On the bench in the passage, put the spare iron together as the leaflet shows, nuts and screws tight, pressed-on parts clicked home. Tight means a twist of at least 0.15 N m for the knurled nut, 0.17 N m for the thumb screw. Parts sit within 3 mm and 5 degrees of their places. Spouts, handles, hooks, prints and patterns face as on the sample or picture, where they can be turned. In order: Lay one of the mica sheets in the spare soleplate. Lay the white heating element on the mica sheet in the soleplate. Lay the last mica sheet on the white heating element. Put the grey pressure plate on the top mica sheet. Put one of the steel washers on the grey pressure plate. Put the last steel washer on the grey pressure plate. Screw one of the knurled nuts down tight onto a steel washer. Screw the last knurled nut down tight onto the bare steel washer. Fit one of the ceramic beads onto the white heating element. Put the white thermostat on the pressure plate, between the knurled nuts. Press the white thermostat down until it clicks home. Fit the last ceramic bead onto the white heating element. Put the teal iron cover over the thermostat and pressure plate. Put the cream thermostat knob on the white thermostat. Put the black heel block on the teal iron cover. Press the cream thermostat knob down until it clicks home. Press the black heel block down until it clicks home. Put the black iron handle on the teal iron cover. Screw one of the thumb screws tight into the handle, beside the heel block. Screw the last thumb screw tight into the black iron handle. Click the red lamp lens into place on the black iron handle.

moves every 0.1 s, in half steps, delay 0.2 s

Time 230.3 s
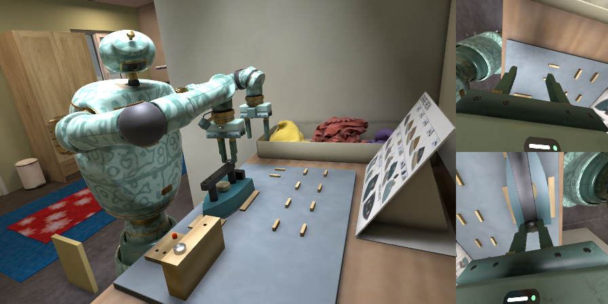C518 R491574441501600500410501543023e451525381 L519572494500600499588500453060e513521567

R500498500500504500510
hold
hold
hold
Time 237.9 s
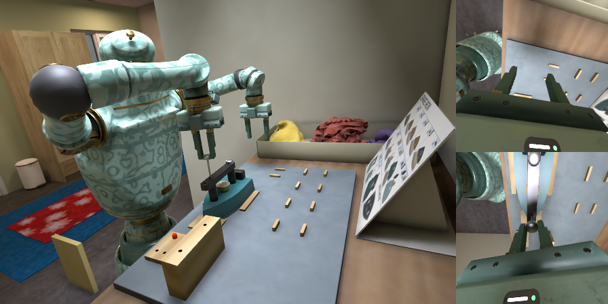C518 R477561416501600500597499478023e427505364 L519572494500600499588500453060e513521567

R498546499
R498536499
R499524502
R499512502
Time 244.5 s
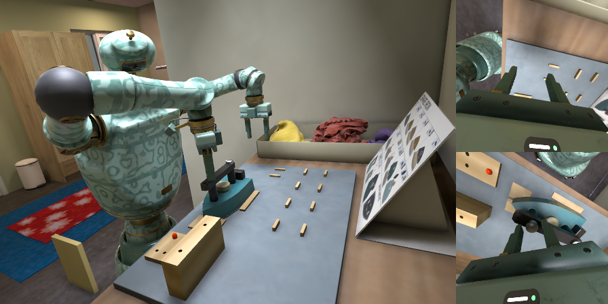C518 R478574416501600500478500598038e428506364 L519572494500600499588500453060e513521567

hold
hold
R500500500500526500500
R500500500500574500500
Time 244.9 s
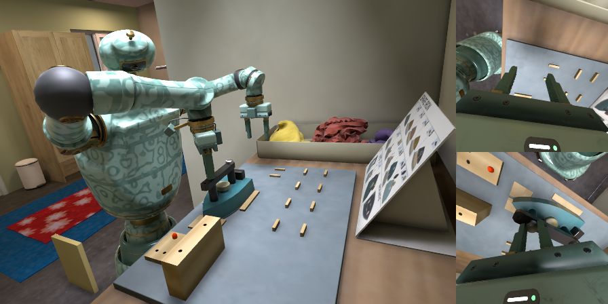C518 R477573416501600500476500597023e428505364 L519572494500600499588500453060e513521567

R498500499500606500490
R498500499500616500500
R498500499501618498500
R498500499501618498500
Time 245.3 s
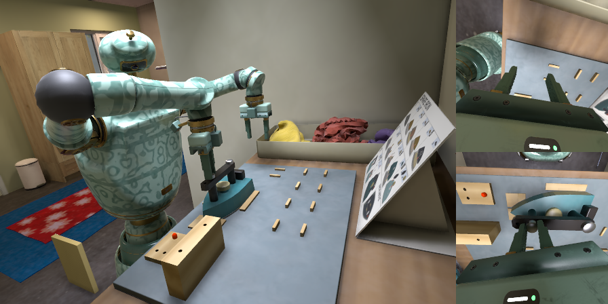C518 R477573416501600500534500594023e428507364 L519572494500600499588500453060e513521567

R498500499503618499500
R496500499501618498500
R496500499501616498500
R496500499501616498500
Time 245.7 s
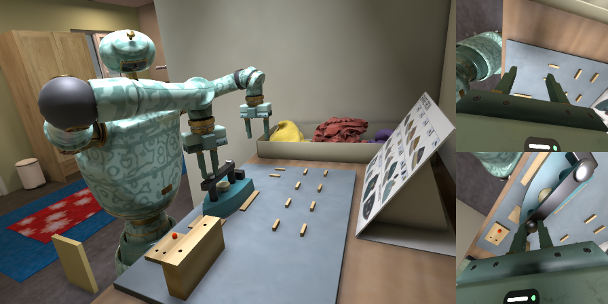C518 R477573416500600499595500532023e429509363 L519572495500600499588500453060e513521567

R496500499501618498500
R496500501501618498500
R496500501499616497500
R496500501499616497500e499512496
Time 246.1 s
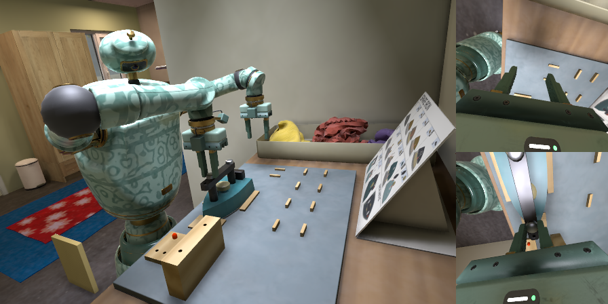C518 R477573416500600500590500457023e429513362 L519572495500600499588500453060e513521567

R497500501499618497500
R497500501499618497500
R497500501499616497500
R497500501498616499500
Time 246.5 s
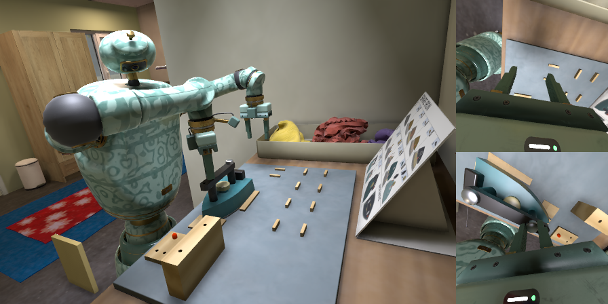C518 R477574416500600500523500403023e430516362 L519572494500600499588500453060e513521567

R499500504498618499500
R499500504500618500500
R499500504500616500500
R499500504500616500500
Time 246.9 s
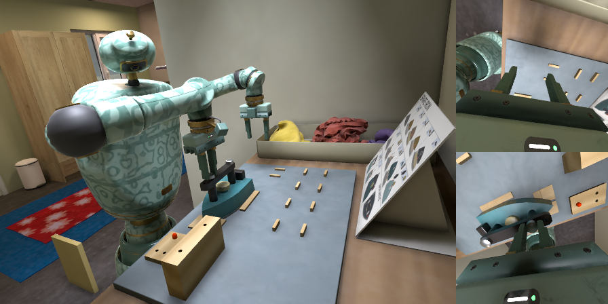C518 R477574416500600500430500428023e430521361 L519572494500600499588500453060e513521567

R499500502500618500500
R501500503500618500500
R501500503500616500500
R501500503500618500500
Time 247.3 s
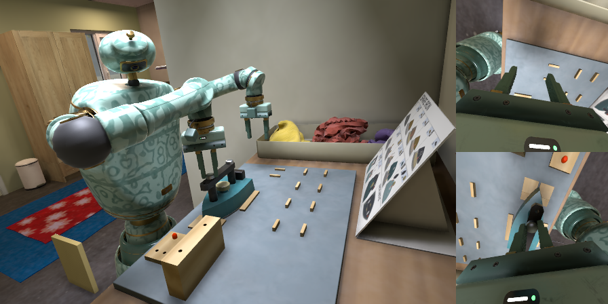C518 R477574416500600500400500509023e431526361 L519572494500600499588500453060e513521567

R501500503501592498500
R501500503501544498500
hold
hold
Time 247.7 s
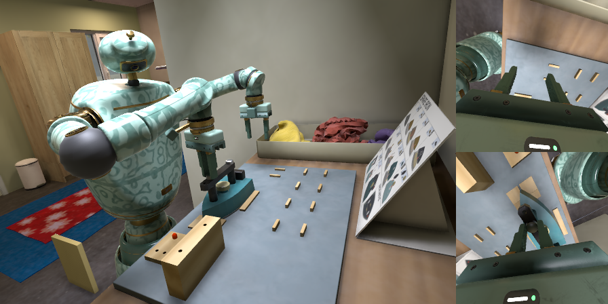C518 R477574416501600500430500571023e432531361 L519572494500600499588500453060e513521567

R501500503500534500500
R502500501501564498500
R502498501501548498500
R502498501501516498516
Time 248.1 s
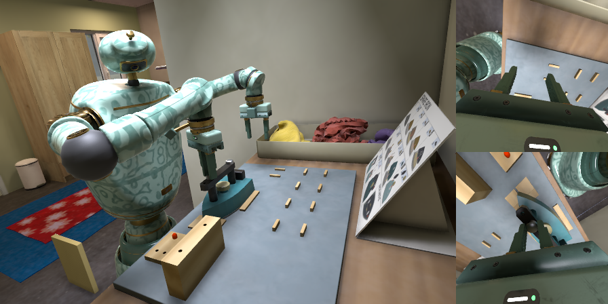C518 R477574416500600500448500585023e432532361 L519572494500600499588500453060e513521567

hold
hold
R499500502
R499500502500492500500
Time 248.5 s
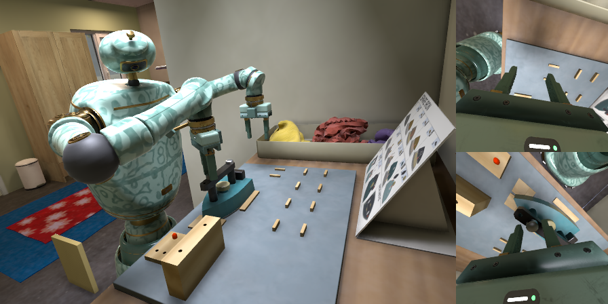C518 R478574416501600500460500592039e432534361 L519572494500600499588500453060e513521567

R499500502500452500500
R497498501500410500500
R497498501500392500500
R497498501498388499500
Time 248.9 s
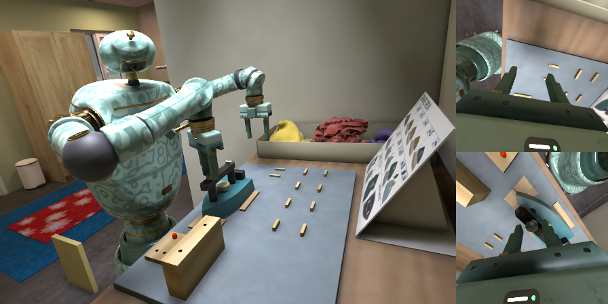C518 R478574416501600500439500579039e432533361 L519572494500600499588500453060e513521567

R500498500498388499500
R498500499499390502500
R498500499499388502500
R497498501500388500500
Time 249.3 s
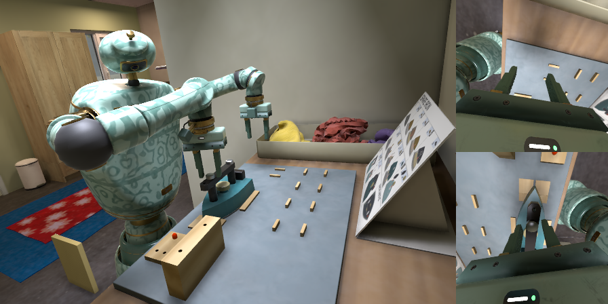C518 R477574416500600500400500507039e431527361 L519572494500600499588500453060e513521567

R497498501500388500500
R498498499500388500500
R498498499500390500500
R498500499500388500500
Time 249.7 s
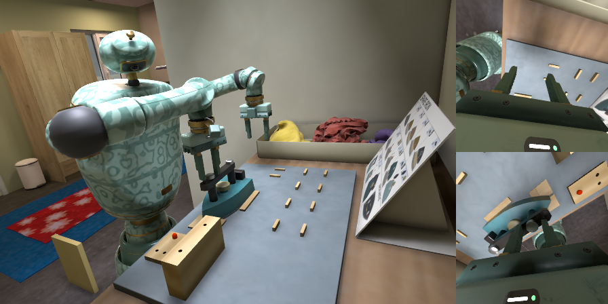C518 R477574416500600500429500430039e431522361 L519572494500600499588500453060e513521567

R498500499500388500500
R500498500500390500500
R500498500501388498500
R498498499500388500500
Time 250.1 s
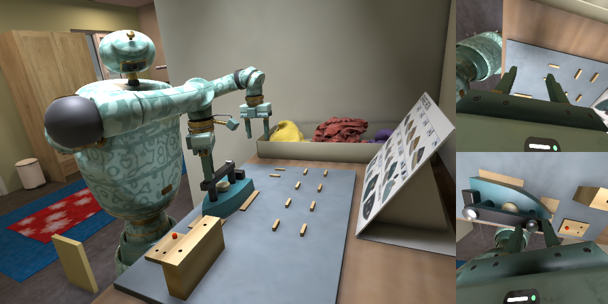C518 R477574416500600500495500400039e430517362 L519572494500600499588500453060e513521567

R498498499498388499500
R500500500500388500500
R500500500500388500500
R500498500500388500500
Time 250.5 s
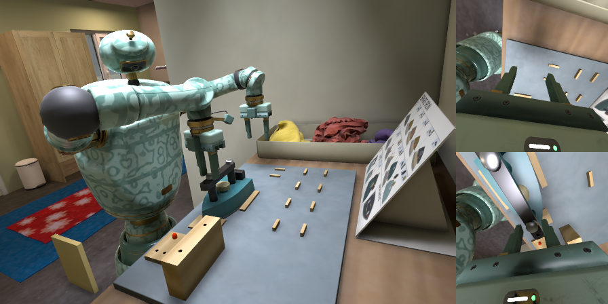C518 R477574416501600499579499438039e429513362 L519572494500600499588500453060e513521567

R500498500500388500500
R500500500499390502500
R500498500498388499500
R500498500500388500500
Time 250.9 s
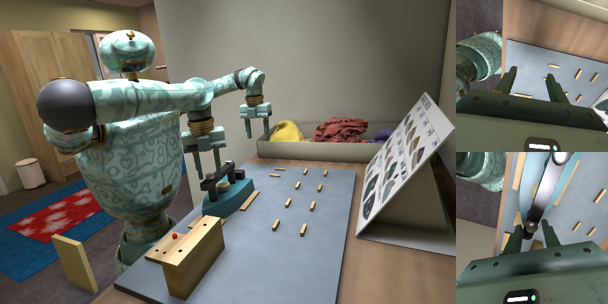C518 R477574416501600500598499518039e428510363 L519572494500600499588500453060e513521567

R499500502499390502500
R499500502500388500500
R499498502500388500500
R500498500500396500500
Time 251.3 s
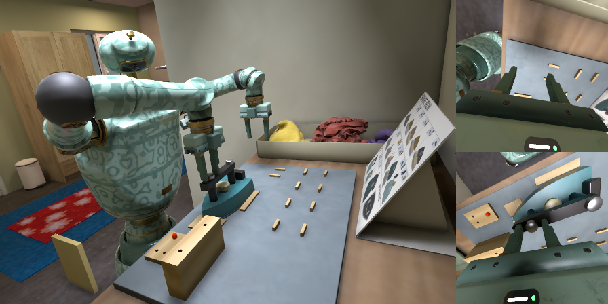C518 R477574416501600500560499580039e428508364 L519572494500600499588500453060e513521567

R500498500498436499500
R498500499498478499476
hold
hold
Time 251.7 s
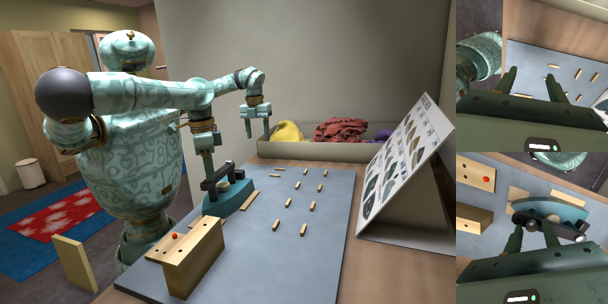C518 R478574416501600500493500600033e428506364 L519572494500600499588500453060e513521567

hold
R500500500500508500500
R498500499500550500500
R498500499500594500500
R498500499502612501500
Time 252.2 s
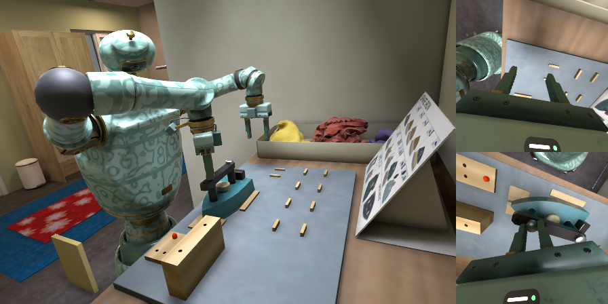C518 R478574416501600500496500600023e428506364 L519572494500600499588500453060e513521567

R498500499503616499500
R497500501501618498500
R497500501501618498500
R497500501503616499500
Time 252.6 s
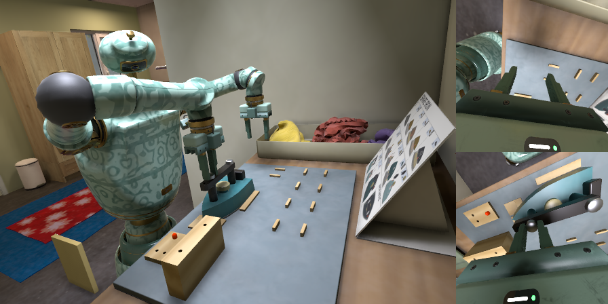C518 R477574416501600499567500574023e429508364 L519572494500600499588500453060e513521567

R497500501501616498500
R497500501501618498500
R499500502501618496500
R499500504501618498500
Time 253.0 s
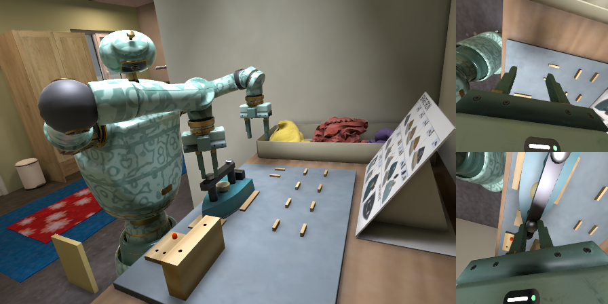C518 R477574415500600499600500494023e429511363 L519572494500600499588500453060e513521567

R499500504501618498500
R499500502499616497500e501508498
R499500502499616497500
R501500503499618497500
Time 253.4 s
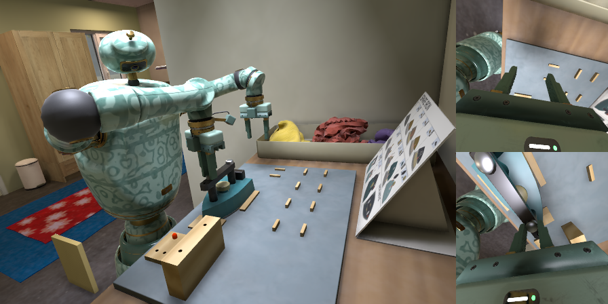C518 R477574416499600500566500425023e430515362 L519572494500600499588500453060e513521567

R501500503499618497500
R501500503499618497500
R501500503498618499500
R501500503498616499500
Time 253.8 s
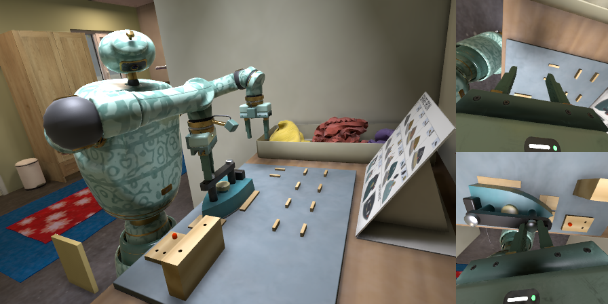C518 R477574416500600500473500404023e430518361 L519572494500600499588500453060e513521567

R502500501498616499500
R502500501498616499500
R502500501500610500500
R502500501500568500500
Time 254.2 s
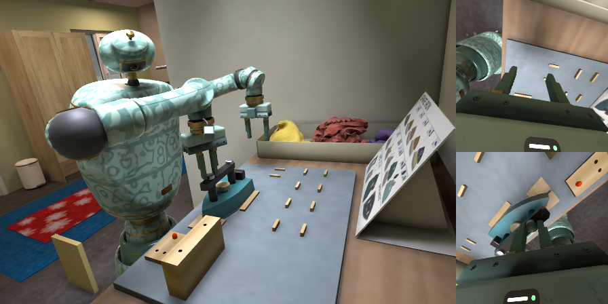C518 R477574416500600500413500450023e431523361 L519572494500600499588500453060e513521567

R500500500500524500500
hold
hold
R500498500500536500500
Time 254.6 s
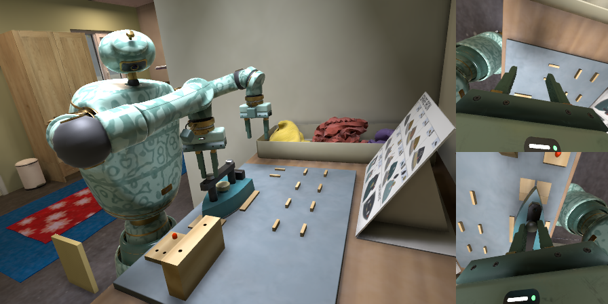C518 R477574416500600500401500512023e431526361 L519572494500600499588500453060e513521567

R500498500500572500500
R500498500500584500500
R500498500500584500500
R500498500500586500500
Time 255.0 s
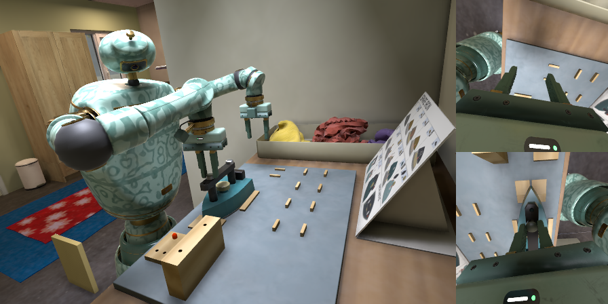C518 R477574416500600500407500538023e431528361 L519572494500600499588500453060e513521567

R500498500500580500500
R500498500500550500500
R500498500500518500515
hold
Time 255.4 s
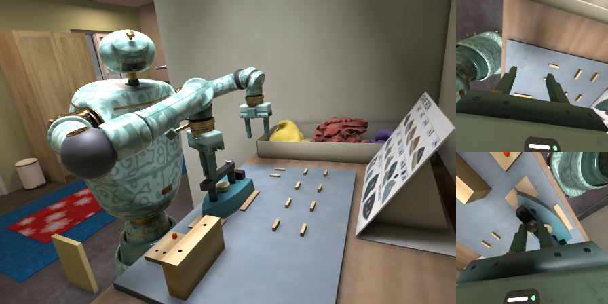C518 R477574416500600500448500585023e432532361 L519572494500600499588500453060e513521567

hold
hold
R497500501500490500500
R497500501500452500500
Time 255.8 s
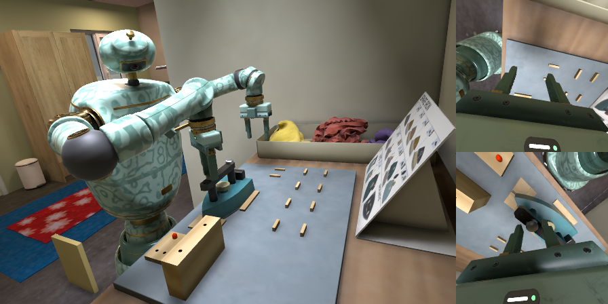C518 R478574416501600500455500589038e432532361 L519572494500600499588500453060e513521567

R497500501500410500500
R499498502500392500500
R500498500500388500500
R498498499500390500500
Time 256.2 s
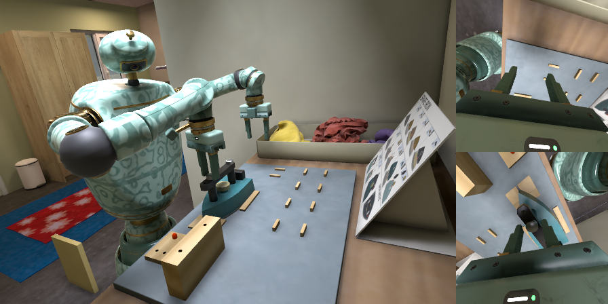C518 R477574416500600500427500568038e432530361 L519572494500600499588500453060e513521567

R497500501500388500500
R497500501500388500500
R498498499500388500500
R498498499498390499500
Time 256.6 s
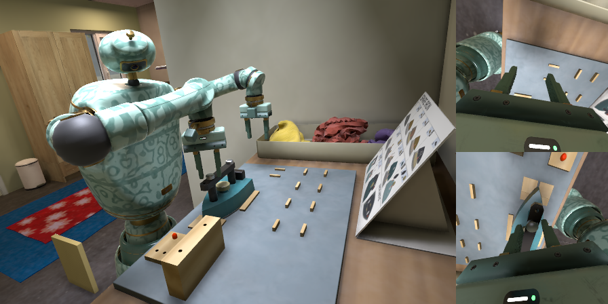C518 R477574416500600500400500490038e431525361 L519572494500600499588500453060e513521567

R498498499498388499500
R498498499500388500500
R498498499500388500500
R498500499500388500500
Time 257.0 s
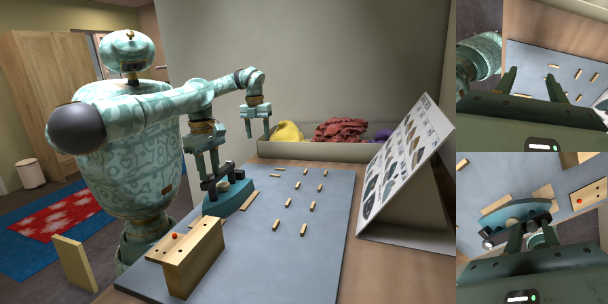C518 R477574416500600499441500419038e430519361 L519572494500600499588500453060e513521567

R498500499500388500500
R498498499500388500500
R500498500500388500500
R500500500500388500500
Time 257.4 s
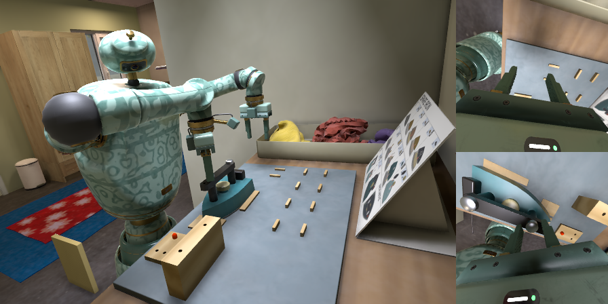C518 R477574416500600500523499403038e429515362 L519572494500600499588500453060e513521567

R500498500500390500500
R498498499500388500500
R500498500498388499500
R500500500498388499500
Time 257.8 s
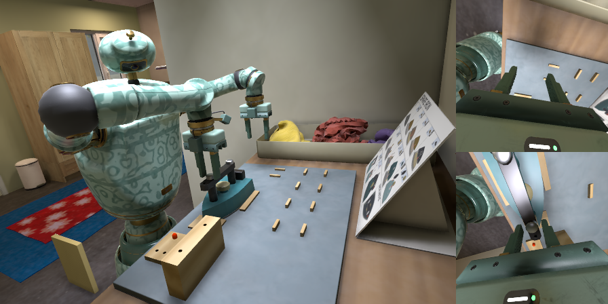C518 R477574416501600500588499452038e429512362 L519572494500600499588500453060e513521567

R499500502499388502500
R500498500499388502500
R500498500500390500500
R500498500500390500500
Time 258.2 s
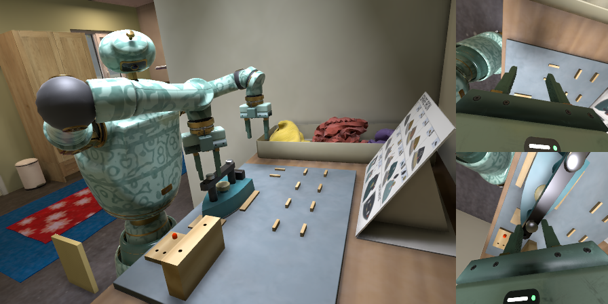C518 R477574416501600500594499535038e428509363 L519572494500600499588500453060e513521567

R499500502500388500500
R499500502500388500500
R499498502498396499500
R500498500498434499500
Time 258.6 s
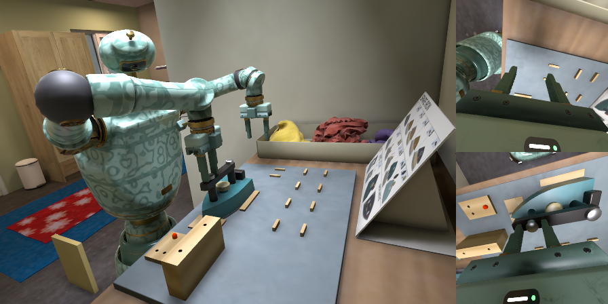C518 R477574416501600500536499593038e428507364 L519572494500600499588500453060e513521567

R500500500500478500477
hold
hold
R497498501500500500500
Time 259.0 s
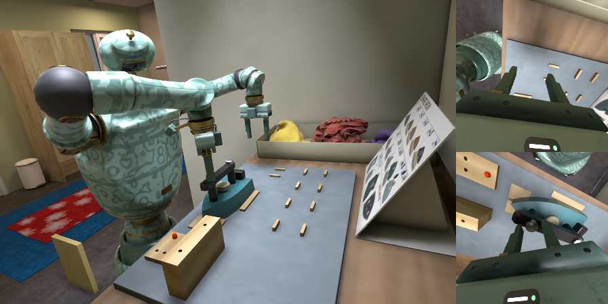C518 R478574416501600500487500599038e428505364 L519572494500600499588500453060e513521567

R497498501500508500500
R498498499500550500500
R498498499500594500490
R498498499500614500500
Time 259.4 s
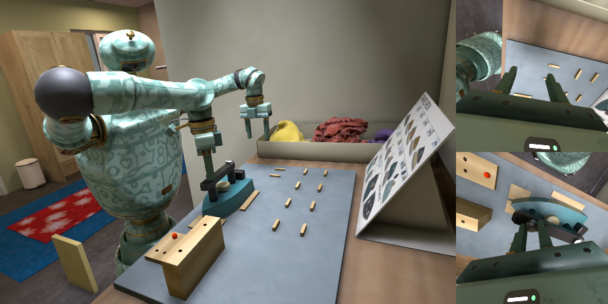C518 R478574416501600500489500599022e428506364 L519572494500600499588500453060e513521567

R497498501500616500500
R497498501500616500500
R497498501501618498500
R497498501501618498500
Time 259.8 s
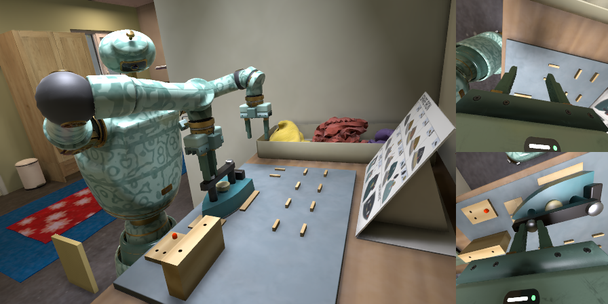C518 R477574415501600500563500578022e428508364 L519572494500600499588500453060e513521567

R497498501501616498500
R497498501501616498500
R497498503501618498500
R497498503501618498500
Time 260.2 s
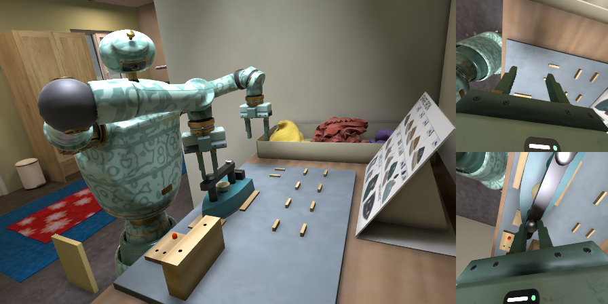C518 R477574415500600499600500501022e429511363 L519572494500600499588500453060e513521567

R499498504501618498500
R499498504501616498500
R499498504501616498500
R499498504499618497500
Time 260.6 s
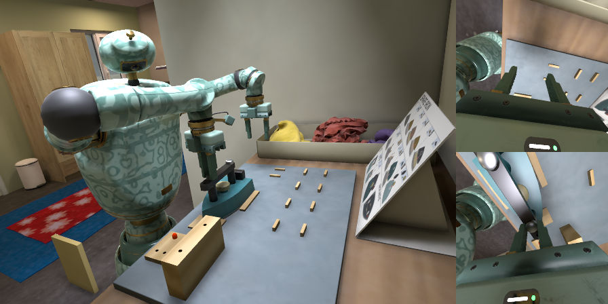C518 R477574415500600499563500422022e429514362 L519572494500600499588500453060e513521567

R501498503499616497500
R501498503499616497500e503512499
R501498503499610497500
R501498503499568497500
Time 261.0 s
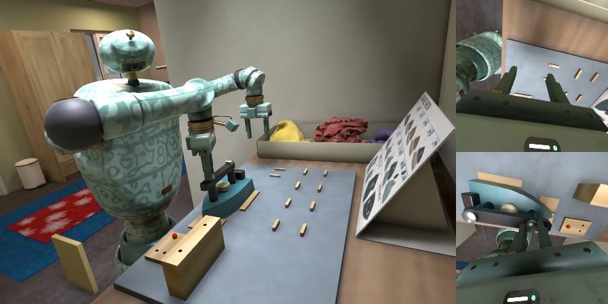C518 R477574416499600500480500402022e430519361 L519572494500600499588500453060e513521567

R501498503498524499500
hold
hold
R502498501500540500500
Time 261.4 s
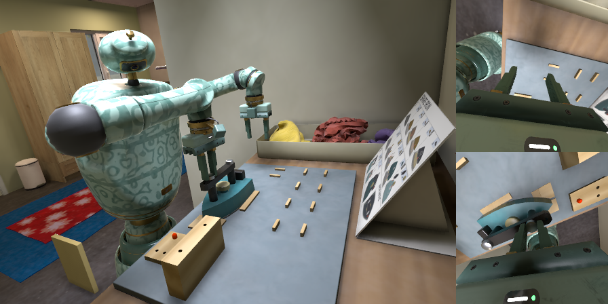C518 R477574416500600500433500425022e430520361 L519572494500600499588500453060e513521567

R502496501500582500500
R502496501500598500500
R502496501500600500500
R502496501500598500500
